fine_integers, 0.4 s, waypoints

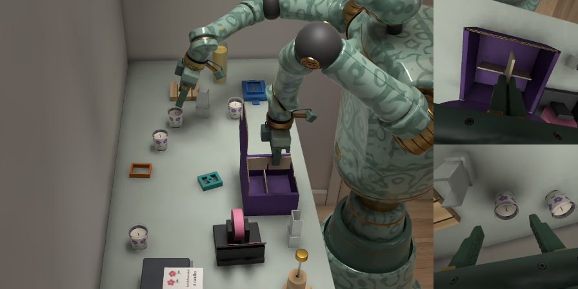R 589 -267 116, 34 -3 -94, 12 99 1, 70. L 340 60 131, 1 -1 -100, 1 100 -1, 2. Base. Camera 571 1191 1170, -5 -76 -65, -100 6 0
58914,-26687,11561,1736,27863,-136,6977,33977,5980,13057,208,31355,-87,177,0,0,0

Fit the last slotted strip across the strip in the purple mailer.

58929,-26673,11543,1737,27867,-131,6977,33786,6331,8906,345,31272,-92,0,-2,-4,-3
